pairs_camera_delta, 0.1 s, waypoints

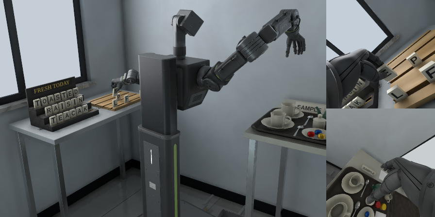R 611 -260 1636, 2 95 32, 70 -24 67, 81, tips 13 -10 103, 18 89 104, 3 90 105, -11 90 102, -24 88 86. L -315 -125 2275, -36 76 54, 73 59 -35, 6, tips 12 -28 104, 20 -46 105, 6 -47 105, -8 -33 50, -17 -34 45. Base. Camera 713, -3 -95 -32

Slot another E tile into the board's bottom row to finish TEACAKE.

R: position x=+0 y=+0 z=+0 rotation rx=+0.0 ry=+0.0 rz=-0.1 | L: position x=-64 y=+23 z=-55 rotation rx=+0.2 ry=+0.0 rz=-0.1 grip=-6 thumb thumb_x=+2 thumb_y=-16 thumb_z=-6 index index_x=-2 index_y=+7 index_z=-3 middle middle_x=-1 middle_y=+6 middle_z=-3 ring ring_x=-1 ring_y=-1 ring_z=-2 little little_x=+0 little_y=-1 little_z=-2 | base forward=+0 left=+0 turn_left=+0.0
